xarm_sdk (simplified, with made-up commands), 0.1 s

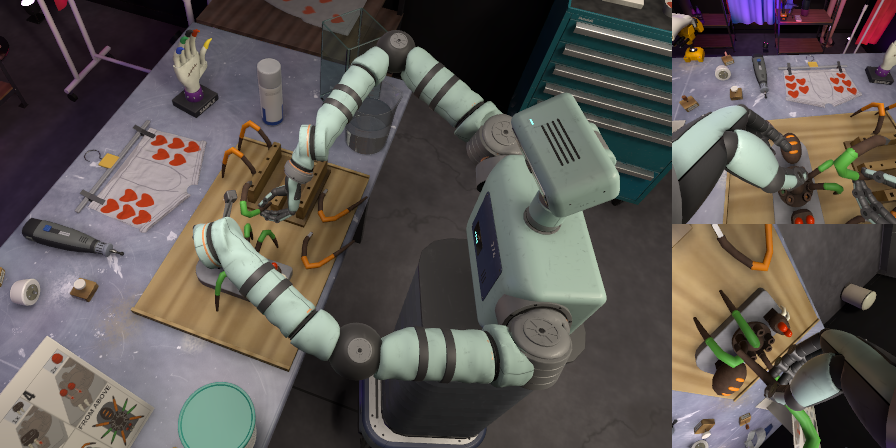R 539 -132 1190, 87 10 -49, -42 67 -61, 6, tips 13 28 104, 20 46 105, 5 47 105. L 605 -26 1269, -34 -62 -71, -92 9 37, 14, tips 13 -20 104, 13 -56 105, 5 -37 62. Base. Camera 401 546 2173, -2 -55 -83, -100 -3 5
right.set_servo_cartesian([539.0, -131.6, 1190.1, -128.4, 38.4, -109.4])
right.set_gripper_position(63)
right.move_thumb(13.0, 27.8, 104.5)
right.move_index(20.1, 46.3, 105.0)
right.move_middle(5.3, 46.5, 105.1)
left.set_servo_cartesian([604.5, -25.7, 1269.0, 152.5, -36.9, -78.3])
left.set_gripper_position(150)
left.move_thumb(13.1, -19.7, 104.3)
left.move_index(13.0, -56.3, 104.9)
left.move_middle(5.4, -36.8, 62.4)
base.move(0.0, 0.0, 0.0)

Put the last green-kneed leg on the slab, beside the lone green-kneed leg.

right.set_servo_cartesian([539.0, -131.8, 1190.2, -128.4, 38.3, -109.4])
right.set_gripper_position(0)
right.move_thumb(13.8, 38.6, 101.3)
right.move_index(19.3, 42.9, 103.8)
right.move_middle(4.8, 40.7, 102.3)
left.set_servo_cartesian([596.5, -58.1, 1281.6, 144.9, -40.5, -67.0])
left.set_gripper_position(153)
left.move_thumb(13.1, -20.7, 104.3)
left.move_index(12.7, -57.1, 105.3)
left.move_middle(4.4, -36.8, 62.6)
base.move(0.0, -0.1, 0.0)
